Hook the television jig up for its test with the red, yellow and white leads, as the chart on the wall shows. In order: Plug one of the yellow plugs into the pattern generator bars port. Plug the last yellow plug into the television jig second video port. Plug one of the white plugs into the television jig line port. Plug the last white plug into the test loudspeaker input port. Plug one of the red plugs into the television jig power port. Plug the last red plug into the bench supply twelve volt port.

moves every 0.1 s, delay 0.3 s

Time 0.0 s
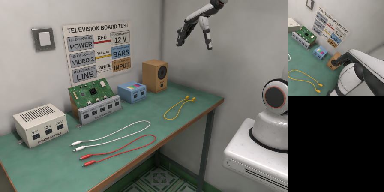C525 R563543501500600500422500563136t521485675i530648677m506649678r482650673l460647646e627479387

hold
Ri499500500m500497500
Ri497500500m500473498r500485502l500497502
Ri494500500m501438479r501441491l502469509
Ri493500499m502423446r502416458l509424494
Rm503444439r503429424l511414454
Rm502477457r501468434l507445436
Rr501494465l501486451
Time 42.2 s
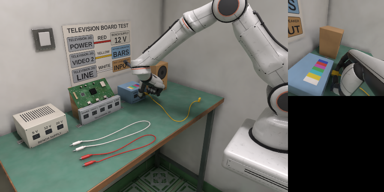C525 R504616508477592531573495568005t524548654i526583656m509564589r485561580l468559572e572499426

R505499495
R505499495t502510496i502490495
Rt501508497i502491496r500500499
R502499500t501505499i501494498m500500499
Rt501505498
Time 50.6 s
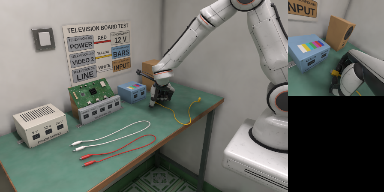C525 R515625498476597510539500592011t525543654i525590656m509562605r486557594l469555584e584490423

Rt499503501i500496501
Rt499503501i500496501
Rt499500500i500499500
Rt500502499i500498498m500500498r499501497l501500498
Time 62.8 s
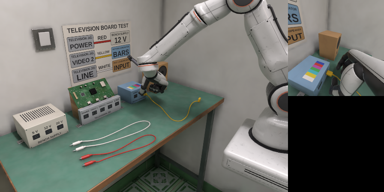C525 R506608503470590533568496573017t524540654i524594656m509561606r486557594l469555584e580492421

R516485499498507500500
R525488498498512500500i500495500
R531497498497515499500t500502500
R534502498497516498500i500498500
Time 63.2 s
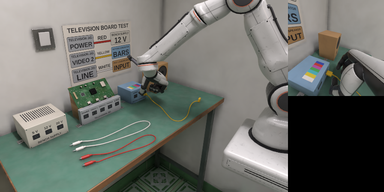C525 R507608503471590533570496571016t524540654i524593656m509561606r486557594l469555584e581491421

R536503498497517498500t500499501i500499500
R536504498497518499500t501501499i501496498m500500499r500500499l501500499
R535503499497518499500t500501500i500499500m500501500r501500500l501500500
R536503498497517499500t500503499i500497499m500501499r500500499
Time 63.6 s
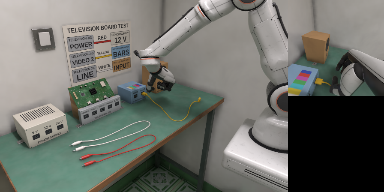C525 R519605502479591534583498556010t524544654i525589657m509561605r486557594l469555584e584490421

R536503498497517499500t501505498i501495498m500500496r500500496l500501497
R537504498497518499500t500501500i499500500m500500501r499500500l500500501
R536504498497518499500t500499501i500502501r500500501l500500501
R535504499497517499500
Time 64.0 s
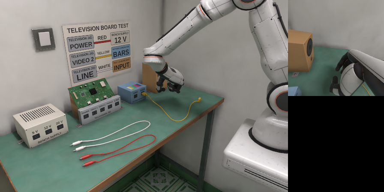C525 R533606502487593535593499536008t524545654i525587656m509562605r486557594l470555584e586489423

R536504499497517500500r500500501
R536505498496518500500
R535506498497517500500
R533508499497516500500
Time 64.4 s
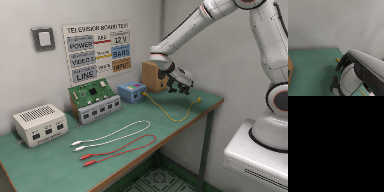C525 R551608501498595533600500508007t524546654i525588657m509562605r486557593l469556584e588489425

R531509499497515500500
R523510499498511500500
R515511499499507500500
R508508499
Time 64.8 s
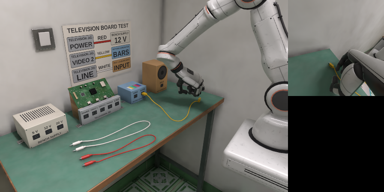C525 R566612500504596528598501482008t524546654i525588657m509562605r486557594l469556584e591489429

R503502499500501500500
hold
hold
hold
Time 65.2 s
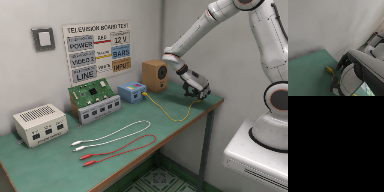C525 R573616500507597525596501471008t524546654i525588657m509562605r486557594l469556585e592490433

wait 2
R499501505500503500500t500501500i500499500
R498503511500507500500t500503499i500497499m500500498r500500498l501500498
R498504516500509500500t500502500i500498500m500501500r501500500l501500500
R498504517500510500500t500501500i500499499m500501500r500501500
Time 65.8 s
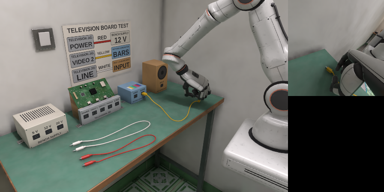C525 R573616500507596525595501470008t524546654i525588657m509562605r486557594l469556585e592490433

R498503514500509500500t500503499i500497499m500500498r500501498l500500498
R499504511500507500500t500499500i500499500m500500501r499500500l500500501
R500506506t500501499i500498499m500500499r500500499l500500499
R501509501t500500501i500500501m500500502r500499502l500500502
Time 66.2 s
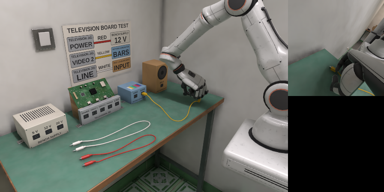C525 R572618507511597524590500457005t524548654i525586656m509562605r486557593l470556584e588495439

R503506498501500501500t500501500i500499500m500500501r500500501l501500500
R506501496t500503499i500497499m500500496r500500496l501501497
R508498496t500500501i500500501m500500501r500500501l501500500
R508498496t500499501i499502502r500500501l500500501
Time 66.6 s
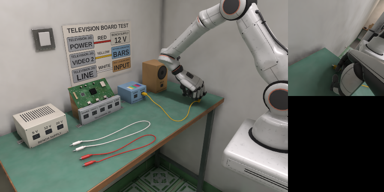C525 R572621509512597523588500453003t525549654i526585656m509562604r486557593l469556584e586498444

R508499495499500498500i499503502
R508501495498500496500i499503502l500500501
R507502496497500495500
R507503496496500493500
